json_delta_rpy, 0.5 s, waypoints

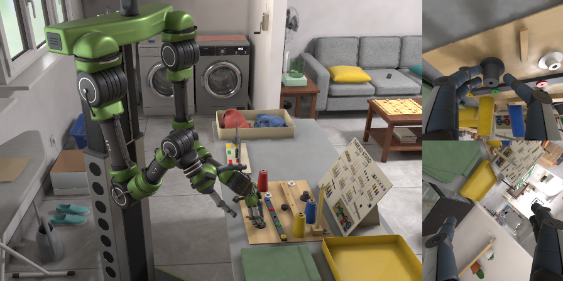R 540 -170 1231, 62 61 -49, -20 73 65, 126, tips 0 -75 146, 12 74 147, -12 74 147. L 469 212 838, 35 7 -93, -19 98 0, 36, tips 0 27 145, 12 -26 146, -12 -26 147. Base. Camera 1007 -1124 1932, -45 77 -45, 87 50 0

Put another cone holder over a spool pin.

{"right": {"position": {"x": -0.1, "y": 0.1, "z": 0.0}, "index": {"index_x": 0.0, "index_y": -0.1, "index_z": 0.0}, "middle": {"middle_x": 0.0, "middle_y": -0.1, "middle_z": 0.0}}, "left": {"position": {"x": -0.2, "y": 0.1, "z": -0.2}, "grip": 0.15, "thumb": {"thumb_x": 0.0, "thumb_y": -10.0, "thumb_z": 0.1}, "index": {"index_x": 0.0, "index_y": 10.3, "index_z": 0.2}, "middle": {"middle_x": 0.0, "middle_y": 8.2, "middle_z": 0.0}}, "base": {"forward": 0.0, "left": 0.1, "turn_left": 0.0}}
